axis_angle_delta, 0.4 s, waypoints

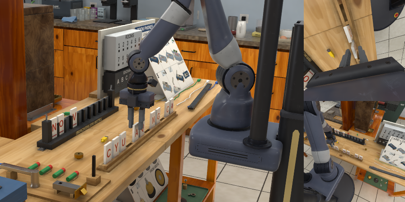R 352 165 875, 0 0 -100, -100 0 0, 26. Base. Camera -239 1512 1389, 36 -89 -28, -92 -38 5

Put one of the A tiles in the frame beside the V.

position: 0.0 0.0 -0.1; rotation: 0.10 -0.99 0.02 0.5; gripper: 0.0
base: 0.0 0.0 0.0
